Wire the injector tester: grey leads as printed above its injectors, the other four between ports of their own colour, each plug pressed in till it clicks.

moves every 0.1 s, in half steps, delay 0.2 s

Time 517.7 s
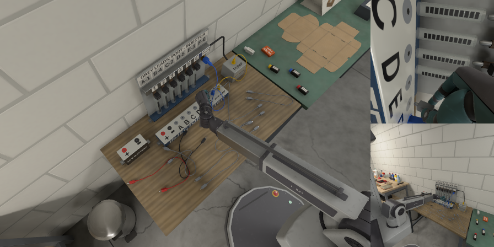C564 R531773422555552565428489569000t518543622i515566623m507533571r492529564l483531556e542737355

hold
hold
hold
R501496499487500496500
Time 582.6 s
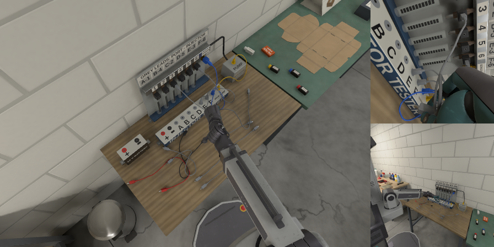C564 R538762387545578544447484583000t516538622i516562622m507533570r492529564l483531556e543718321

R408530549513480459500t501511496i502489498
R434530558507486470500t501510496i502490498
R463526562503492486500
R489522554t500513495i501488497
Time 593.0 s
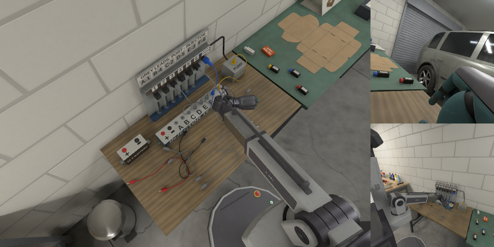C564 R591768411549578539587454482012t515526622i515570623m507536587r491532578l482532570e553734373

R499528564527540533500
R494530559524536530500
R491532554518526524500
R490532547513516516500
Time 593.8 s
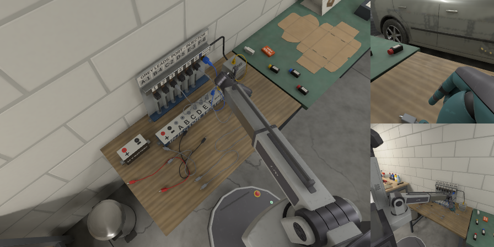C564 R590781433537582544577500436012t515526622i515570623m507536587r491532578l482532570e556734405

hold
hold
hold
hold
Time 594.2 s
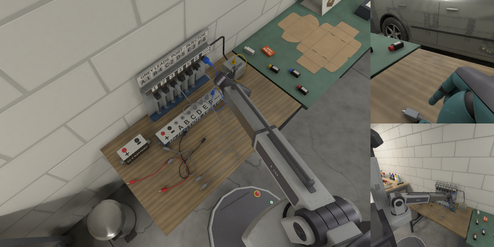C564 R590783434537582544577500436012t515526622i515570623m507536587r491532578l482532570e556735406

hold
hold
hold
hold
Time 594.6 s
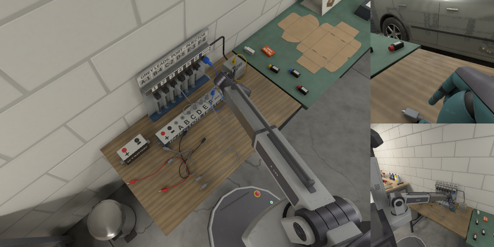C564 R590783434537582544577500436012t515526622i515570623m507536587r491532578l482532570e556735406

R510504513500502500500t500501500i500499500
R518510524500504500500t500503500i500497500
R521518527500506500500t500511497i501489498m500499498r500499497l501500499
R518524524500508500500t500503499i500496499m499500500r500500499l501500500
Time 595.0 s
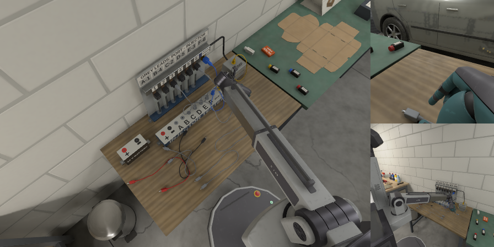C564 R590783435537582544576500436012t515526622i515569623m507536587r491532578l482532570e557736407

R514528517t500498500i500502500m500500501l500500501
R507526510r500500501
R501520504
R500514503
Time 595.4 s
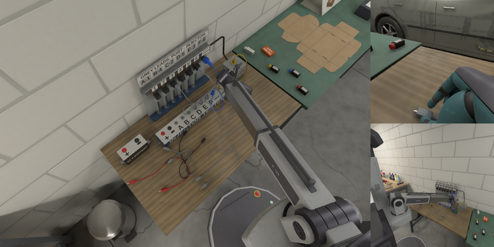C564 R594787440539582542574500432002t515532621i516562622m506536586r491531577l482532569e560740413

hold
R500502500
R500502500r500500499
hold
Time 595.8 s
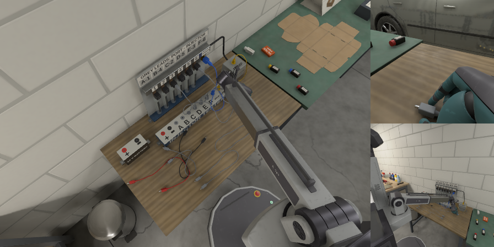C564 R594791440539582542573500432009t516528621i515567623m507536587r491532579l481532571e560743414

Rt499501500i500502500
Rt499504500i500499500
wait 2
Rt499504500i500498500
hold
Rt499503500i500498500
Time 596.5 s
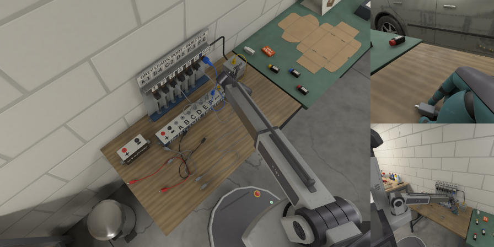C564 R594791440539582542574500432006t516530622i515567623m507536587r491532578l481532571e560743414

Rt498504500i500497499
Ri501496499
Rt498504500i500498500
Rt499504500i500502501
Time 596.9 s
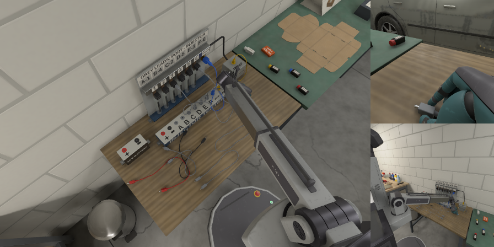C564 R594791440539582542574500432002t517533622i515564622m507536587r491532578l481532571e560743414

hold
Rt498500500i500499500
Ri500496499
Ri500495499
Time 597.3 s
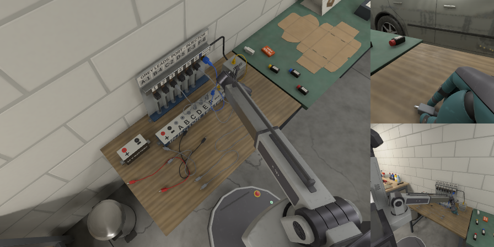C564 R594791440539582542574500432000t517536622i516564623m507536587r491532578l481532571e560743414

Rt499504499i501497500
Rt500513495i502490498m500499497r500499497l501500498
Rt501520491i503483495m500498496r500499496l502499496
Rt500518492m500498496r500499496
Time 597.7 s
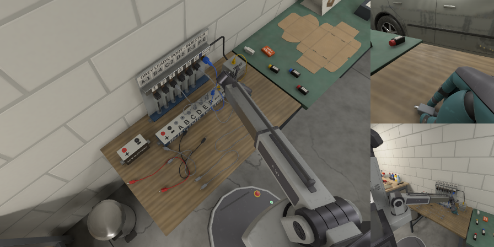C564 R594791440539582542573500432000t517536622i516562622m507536587r491532578l481532571e560743414

R501496501t500510496i501490497m500498496r500499496l502500496
R500492500t500508497i501492498m500498496r500499496l502500496
R500482500m500498496r500499496l501499496
R501474499i501491498m500499496r500499496l501499496
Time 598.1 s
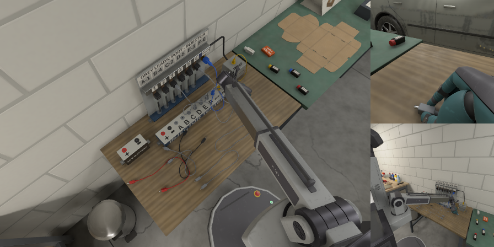C564 R594791440539582542574500432000t516538621i516562622m507534583r492531575l483531566e560743414

R504460490m500499496r500499496l500499496
R508446477t501508497m500499496r500499496
R513432456500490500500m500499496r500499496l500500497
R513426436497478500500m500499496r500500496
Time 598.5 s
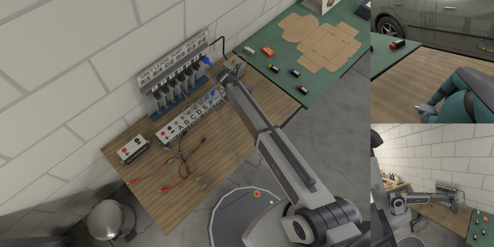C564 R595785439539582542574500432000t516538621i516563622m507533578r492529570l484530561e560738413

R507420417497468500500
R500418407497458500500t501509497i501490498m500500497r500500496l501501499
R486418404497450500500t501508497i501491498m500500497
R467424408497444500500r500500497
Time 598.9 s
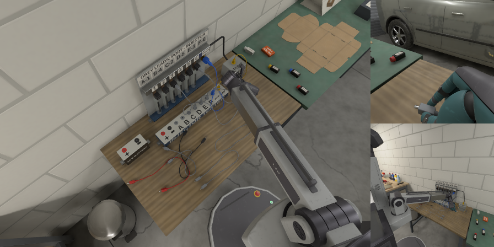C564 R597770427532583546582500443000t516538621i516562622m507532574r492529566l483530558e564724395

R446428421499440499500t501510496i502490497m500501498
R428434436496438499500t501513495i502488497l500500501
R408442459496438499500t501515494i502485496
R395452480497438500500t502516493i503483495
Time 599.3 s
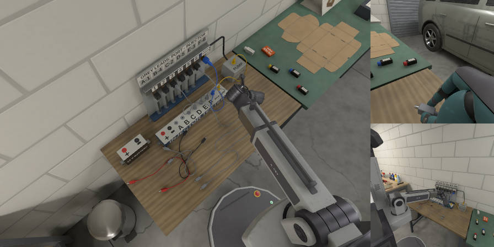C564 R589753408512584553598499480000t517538622i516562622m507532571r492529565l483531556e565709361

R387462503497442503500t502518492i503481494
R383470518496448501500t502519492i503480494
R380478532497454500500
R380482544499458501500
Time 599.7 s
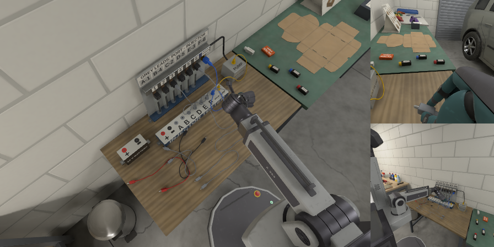C564 R568742402489585551597498524000t517538621i517561622m507533570r492529564l483531556e559699345

R383488552497462503500
R387492559497466503500
R395496562500472503500
R407500562500478503500
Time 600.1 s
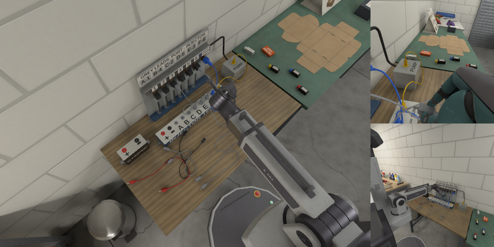C564 R542738409475587543585499552000t517538622i516561622m507533570r492529564l483531556e547695350

R422504558499486501500
R438508551
R458508540
R475506528t502517493i502485496
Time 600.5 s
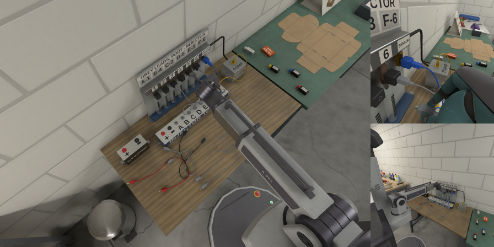C564 R522738420468587537575500566000t517538622i516561622m507533570r492529564l483531556e534694361

R487504516t501511496i501491498l501500500
R496502507501500501500t501508497i501493499
Rt501509497
hold
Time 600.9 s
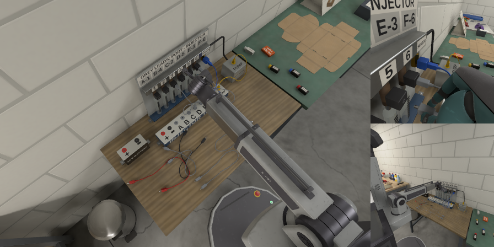C564 R515739426467587537575500566000t517537622i516561622m507533570r492529564l483531556e528695367

hold
hold
hold
hold
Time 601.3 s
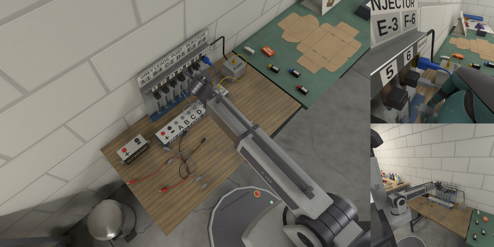C564 R515739426467587538575500566000t516537622i516561622m507533570r492529564l483531556e528696367

R497500506501504501500
R493498510501506501500
R489498511501508501500
R489498511503508503500
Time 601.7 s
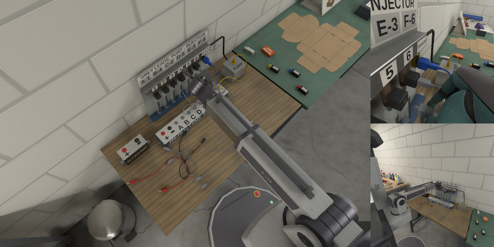C564 R515739427467586538576500565000t516537622i516561622m507533570r492529564l483531556e527696367

R492498508
R494500508
R496500507
R496500507
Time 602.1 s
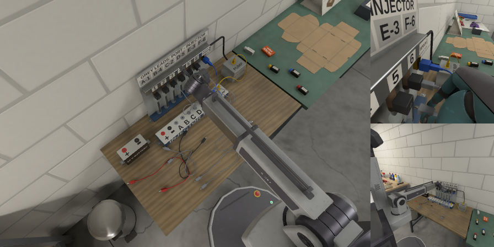C564 R513739429468585541579500562000t516537622i516561622m507533570r492529564l483531556e524696369

R494500508
R492502508
R494502506
Rt503512495i501491498l500500501
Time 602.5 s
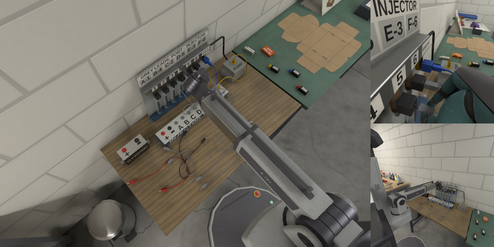C564 R511739430468585541579500562000t516537622i516561622m507533570r492529564l483531556e523696370

Rt503514494i501489497
Rt504516493i502487496
Rt504520491i503480494l501500501
R497502506500498500500t505529484i506468487m500500501l501500502
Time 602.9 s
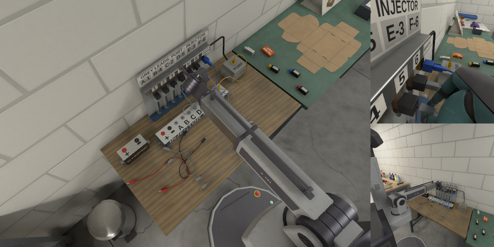C564 R511739430468585541579500561000t516537622i516561622m507533570r492529564l483531556e522696371

R496502507500494500500t505532481i507465484l501500501
R493502510500492500500t505533481i507464483m501500500
R490504510501492501500m500500499
R489504511t506532481
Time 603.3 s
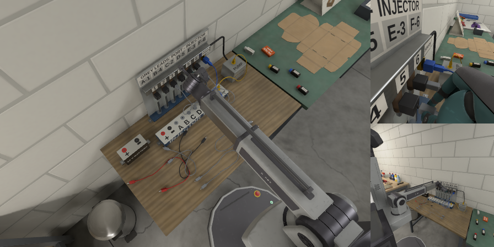C564 R511739431468585541578500562000t517539621i516562622m507533570r492529564l483531557e523696371

R486504511
R486504511
R487504510
hold
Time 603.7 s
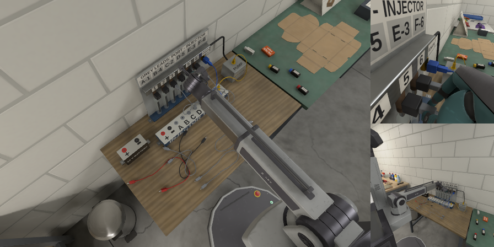C564 R510739432466585540576500565000t516540621i516562622m507533570r492529564l483531556e523696372

R489504508
Rt508530483
Rt505532481
R490504507t504525487i505471489
R496502504t501509497i501490498r500500499
R504500501t501500500i499500500r500500501l501500500
R507498501t500499500i500501500r499500500l499500500
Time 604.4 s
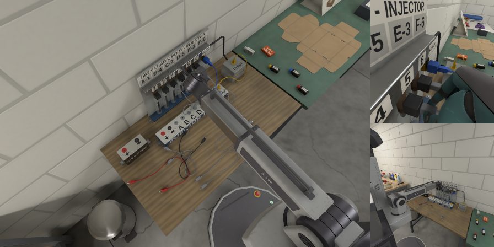C564 R510739432466585540576500565000t514541620i516563622m507533570r492529564l483531556e522696372

R506492503r500500499l499500500
R506482500t500500499r500500499l500500501
R507474499t500498499i499502500l501500500
R507466496t501491499i500506500m500500504r500500503l501500502
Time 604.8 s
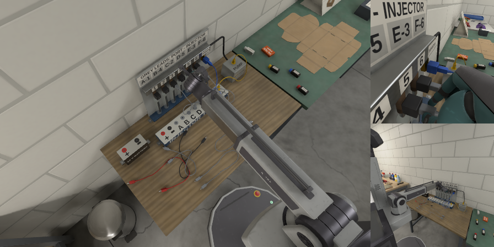C564 R510738432465585540576500565000t515538621i515565623m507533570r492528565l482531556e524696371

R510458493t500489501m500501506l500500508
R516446484i500504500m500502511r499501509l500500506
R523440477t500495501i500501500m500501506r499501506l500501509
R530444467i499499500m500500507l500501505
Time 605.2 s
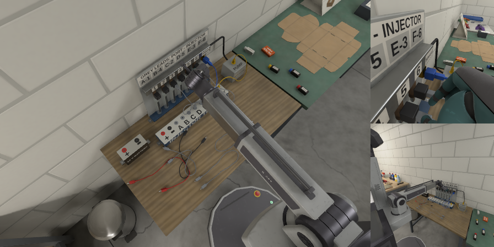C564 R512731431465585540576500565005t515531621i515569623m507533573r492528567l483531559e525689370

R535456462m499501506r500501503l500501505
R535472462i500499500r500501503l500502504
R531486469r500501503l500501502
R518496482m500501502r500501502l500501502
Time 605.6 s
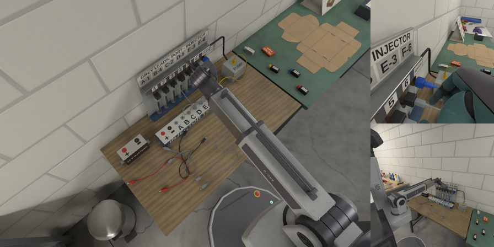C564 R517720424465585540576500565010t515526621i515570623m507534583r491530574l482531566e531680364

Rm500501502l500500502
hold
Rm500501501
Rl500500501
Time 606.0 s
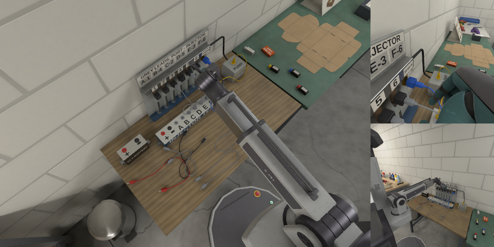C564 R522718419465585540576500565011t515526622i515569623m506535586r492531577l482532569e535679359

B499505500
B497514500
B495525500
B493534500
